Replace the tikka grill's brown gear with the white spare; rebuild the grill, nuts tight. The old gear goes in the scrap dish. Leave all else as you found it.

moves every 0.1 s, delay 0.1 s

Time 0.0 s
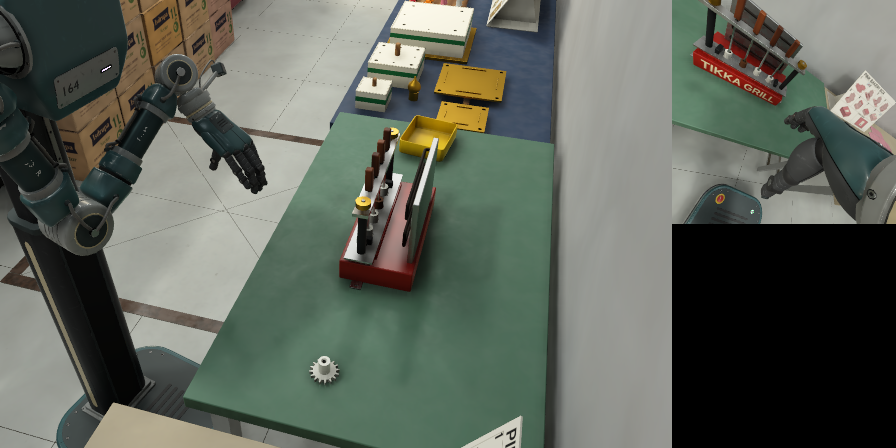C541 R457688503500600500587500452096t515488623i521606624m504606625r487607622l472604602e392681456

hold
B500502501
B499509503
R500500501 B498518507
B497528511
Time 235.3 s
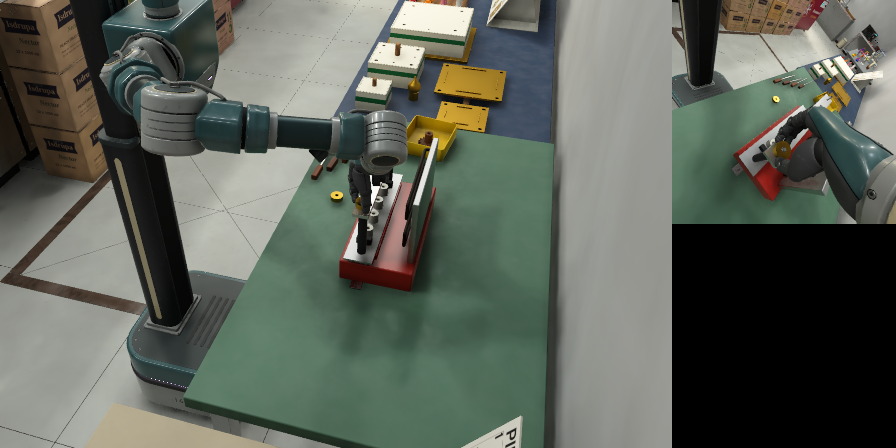C541 R518684477501600497494503600020t510528624i524561624m507566625r490543556l478542551e443626452

R502498502499517499500
R503499501499508499500t508533486m497481492
hold
hold
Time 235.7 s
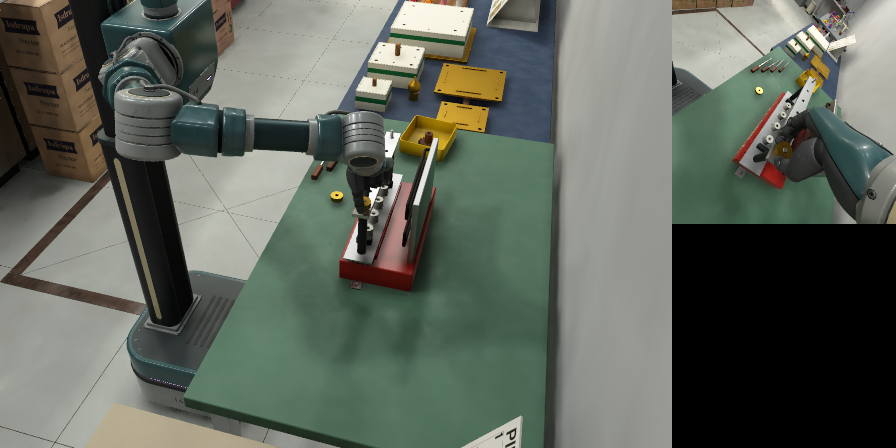C541 R517684477501600497520502598019t512529623i524559624m507567625r490543556l478542551e436625449

Rt506521493i498493497m500488495
R504498501499501499500t501504499i500499499m501498499
Rt500499500i500501500m501501500
R503499501499500499500t500499500i500501500m500502500
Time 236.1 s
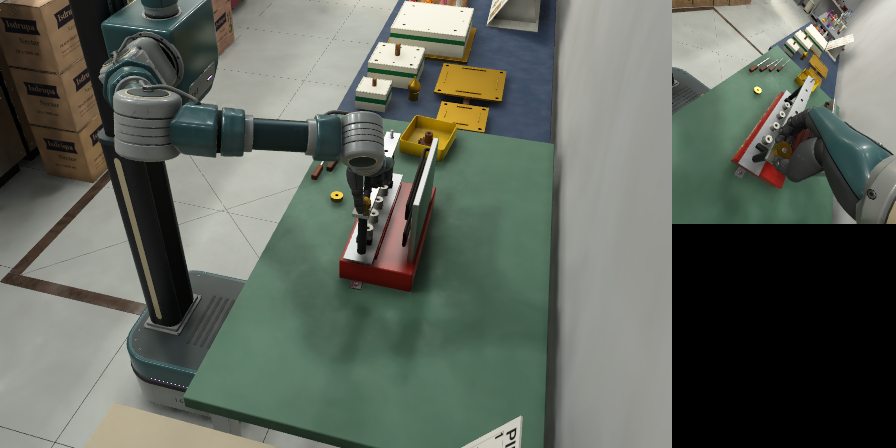C541 R518684478502600497521502598022t513527624i525561624m507567625r490543556l478542551e436625449

R501499500499499500500t499500500i499500500m500502500
R499498501t499500499i499501499m500503500
R496487503499497500500t500495499i499507500m500507500r500499502l500499502
R493477507499493500500t501488499i500516500m500512500r500497504l501498503
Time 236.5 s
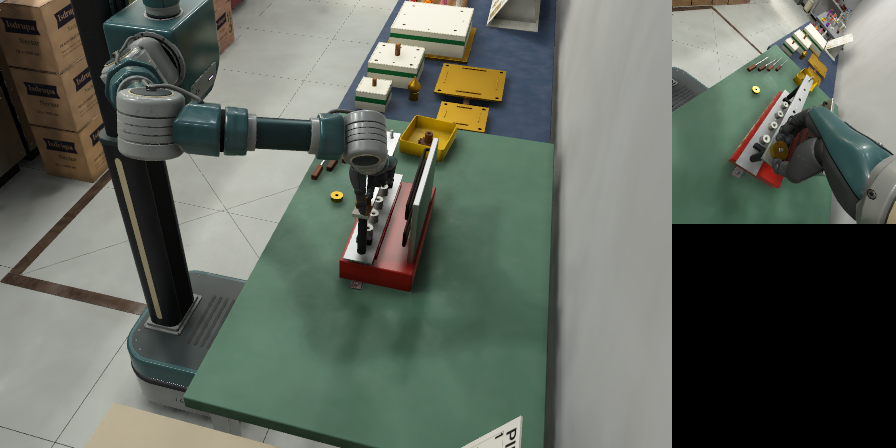C541 R519684478502600497521502598028t513524624i524564624m507570625r490543556l478542551e436625449

R489480516499478501500t502486500i500517501m500512500r500498506l501498505
R487492525500463501500t501492501i500511501m499506500r500499503l500499503
R488501529500455501500t501498501i500503501r500500502
R488505530500453501500r500500502l500500502e532498517
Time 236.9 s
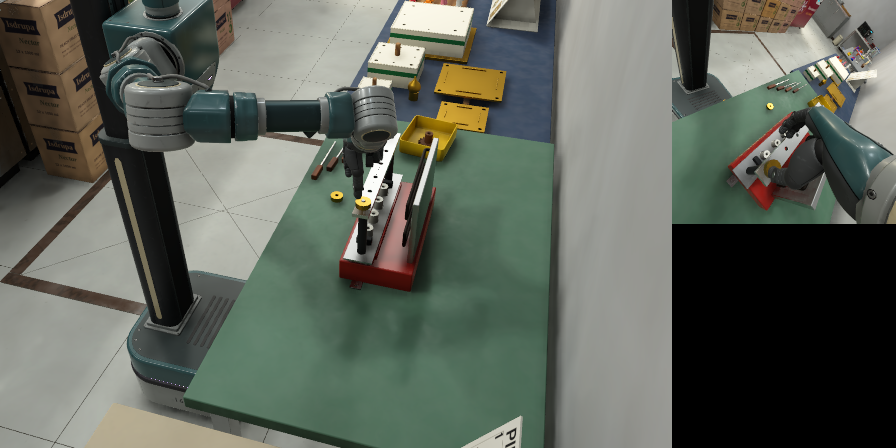C541 R514677485502600497484503599056t514511624i524582625m506582625r490540562l478540556e440623451

R487506530500452501500
R487506530501452501500r500500502
R488508529500452501500r500500502l500500502
R490510528500453501500r500500502
